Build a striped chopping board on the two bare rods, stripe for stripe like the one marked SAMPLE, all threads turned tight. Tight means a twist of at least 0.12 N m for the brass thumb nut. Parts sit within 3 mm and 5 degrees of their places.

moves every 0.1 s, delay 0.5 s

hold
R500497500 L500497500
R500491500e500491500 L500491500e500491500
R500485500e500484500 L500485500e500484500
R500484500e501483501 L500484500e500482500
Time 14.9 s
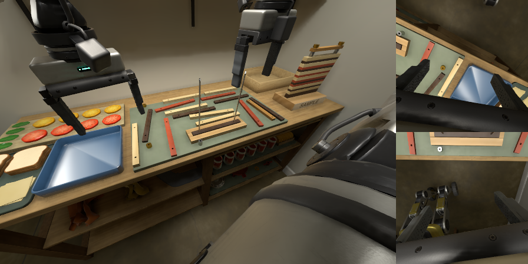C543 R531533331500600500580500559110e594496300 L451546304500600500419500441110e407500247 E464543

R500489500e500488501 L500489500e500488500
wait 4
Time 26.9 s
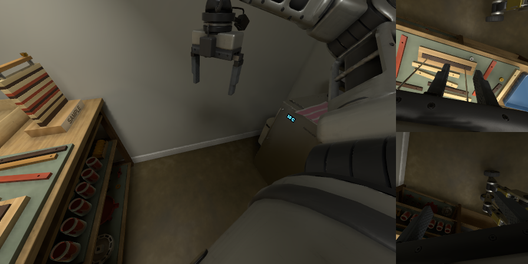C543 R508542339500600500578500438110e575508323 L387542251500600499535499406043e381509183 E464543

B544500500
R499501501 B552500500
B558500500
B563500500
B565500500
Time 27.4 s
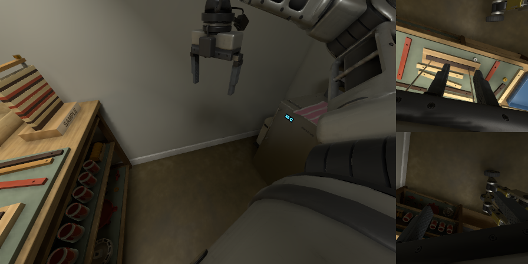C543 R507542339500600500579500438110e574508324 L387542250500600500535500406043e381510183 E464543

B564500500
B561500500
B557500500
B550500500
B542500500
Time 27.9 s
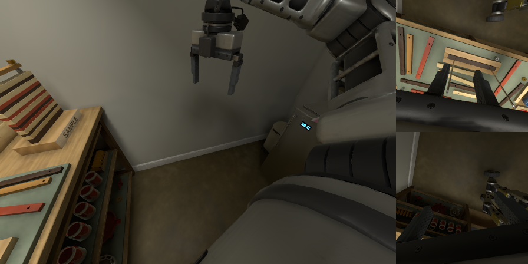C543 R507542339500600500579500439110e574508324 L387542250500600500535500406043e381510182 E464543

B532500500
B521500500
B509500500
B501500503
B499500509
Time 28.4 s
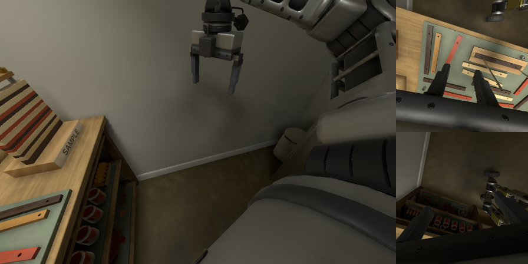C543 R507542339500600500579500439110e575508323 L387542250500600500535500406043e381510182 E464543

B500500518
B500500526
B500500534
B500500542
R499500500 L500500499 B501500549
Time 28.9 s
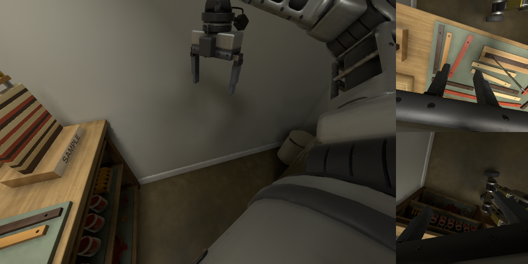C543 R507542339500600500579500439110e575508324 L387542250500600500535500406043e381510182 E464543

B501500555
R499500500 L499500499 B500500560
B500500566
B500500571
B500500574
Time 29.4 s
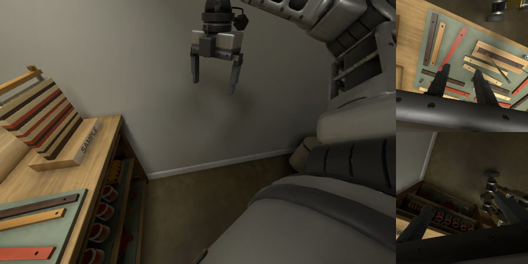C543 R507542339500600500579500439110e572508325 L387542250500600500535500406043e382510180 E464543

B500500577
B500500580
B500500581
R499500500 B500500581
B500500581
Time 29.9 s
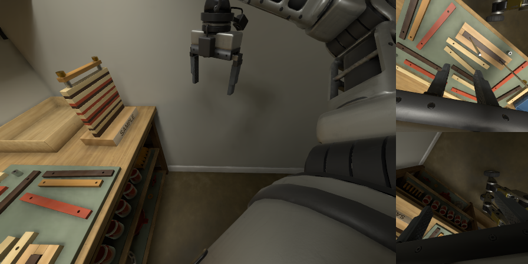C543 R507542339500600500579500439110e574508324 L387542250500600500535500406043e381510182 E464543

B500500581
B500500579
B500500576
B500500572
R501500500 B500500568
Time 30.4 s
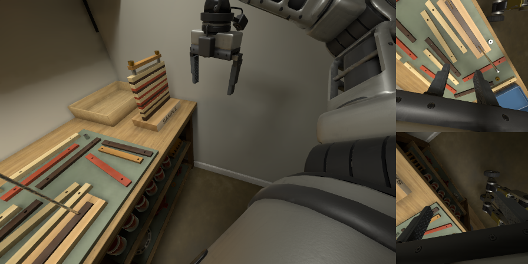C543 R507542339500600500579500439110e574508324 L387542250500600500535500406043e381510182 E464543

B500500563
B500500557
B500500551
B500500545
R501500500 B500500538
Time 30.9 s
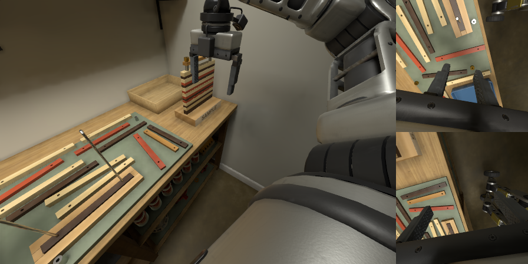C543 R507542339500600500579500439110e574508324 L387542250500600500535500406043e381510182 E464543

L500500501 B500500530
B500500522
L501500501 B500500514
R501500500 L501500501
hold
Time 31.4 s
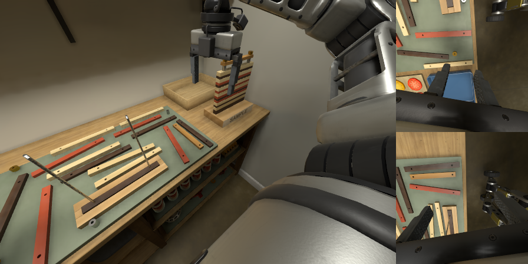C543 R507542339500600500579500439110e574508324 L387542250500600500535500406043e381510182 E464543

hold
hold
hold
E507499
E529496
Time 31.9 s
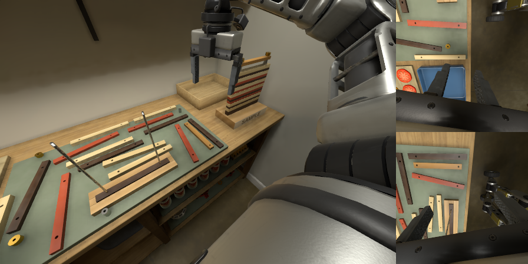C543 R507542339500600500579500439110e575508324 L387542250500600500535500406043e381510182 E464543

E562491
E592486
E609483
E606483
E583487
E550492
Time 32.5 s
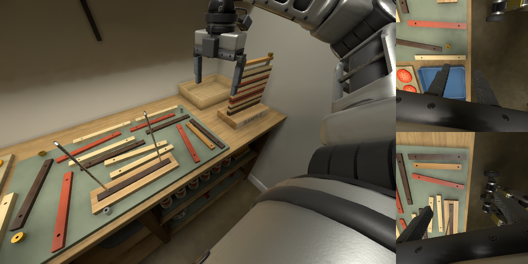C543 R511542339500600500577500436110e578508321 L388542254500600500532500405043e379510186 E466543

hold
hold
hold
hold
hold
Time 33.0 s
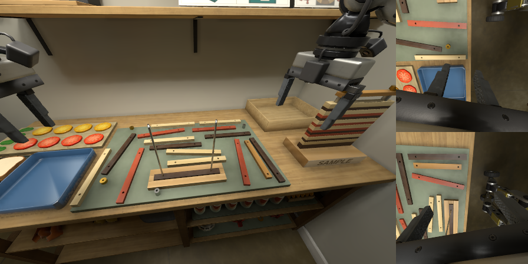C539 R565544317500600500535500406110e614510268 L416544304500600500481500402043e375512249 E495538

hold
L498505502500497500500
L496510504500493500500
L493515507500489500500
L491519509500485500500
L491520509500482500500
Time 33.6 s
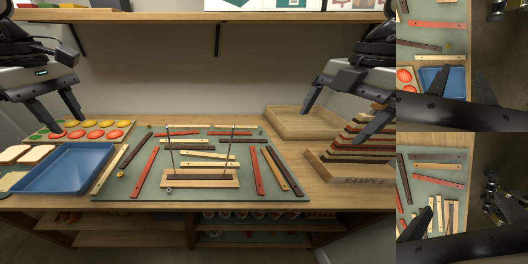C538 R572545311500600500528500404110e617511258 L422544310500600500473500404043e377512258 E500538

L492519509500481500500
L493518509501481500500
L492518509500482500500
L492518508500482500500
L493518508500481500500
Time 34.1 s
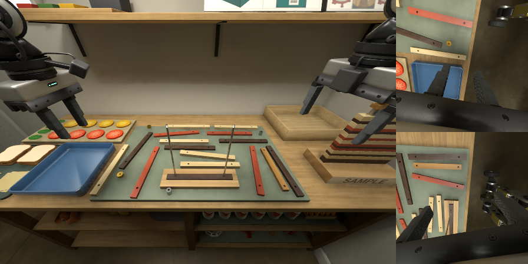C538 R572545311500600500528500404110e617511258 L419552313500600500493500400043e377514258 E500538

L494518508500481500500
L494518509500482500500
L494518509501482500500e501501502
L494518508501481500500
L494517508500481500500
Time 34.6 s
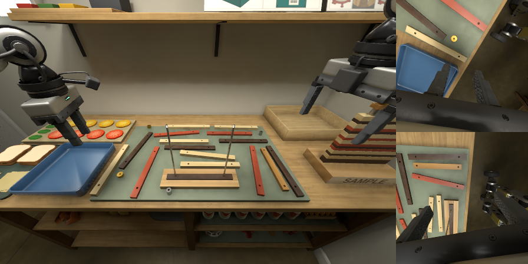C538 R572545311500600500528500404110e617511258 L415562318500600500528500404043e376518259 E500538

L494518508500482500500
L494517508500482500500
L495516508500482500500
L495516508500481500500
L495516507500481501500
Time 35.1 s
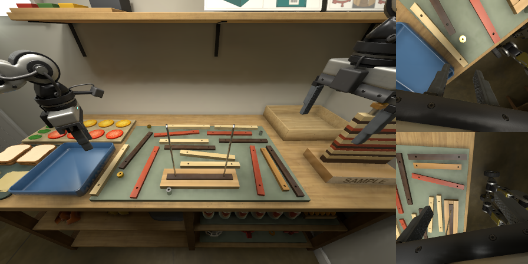C538 R572544311500600500527500404110e617511258 L412572323500600500560500420043e376519260 E500538

L495515507501482501500
L495515507500482500500
L495516508500481499500
L495517508500482500500
L494518508500483500500e503500505
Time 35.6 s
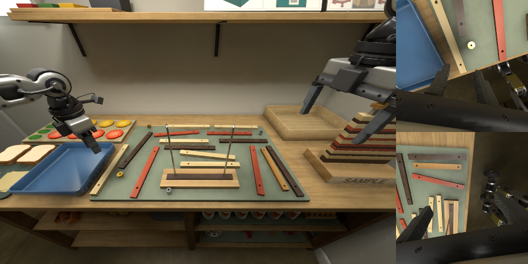C538 R572544311500600500528500404110e617511258 L408581327500600499585500447043e377522262 E500538

L494518508500483500500e504501507
L495515508501487500500
L496512506501492501500
L498507503500496500500
L500502500500499500500
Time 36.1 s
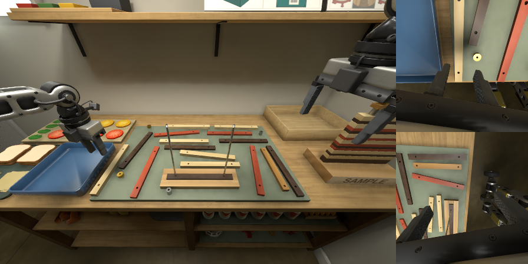C538 R572544311500600500528500404110e617511258 L406590331500600499598500479043e378525265 E500538

L500500500
hold
L500501500500500500495
L499506498
L498513496
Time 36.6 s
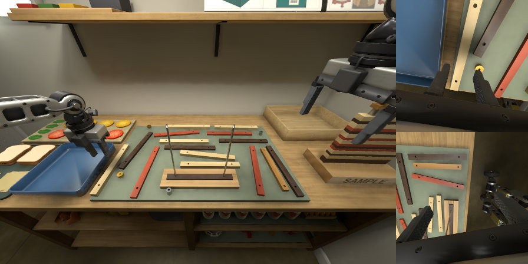C538 R572545311500600500528500404110e617511258 L404597334500600500600500497043e380526268 E500538

L499523496
L501530498
L502532499
L501529500
L500525500
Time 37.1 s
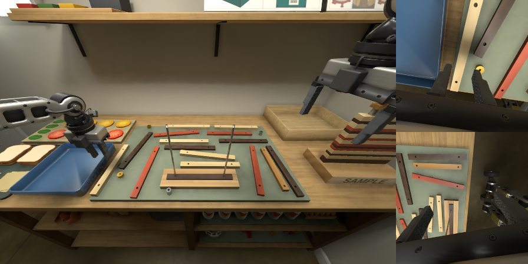C538 R572545311500600500528500404110e617511258 L403598334500600500600500496038e379526268 E500538

L500521500
L500515500
L500510500
L500505500
hold
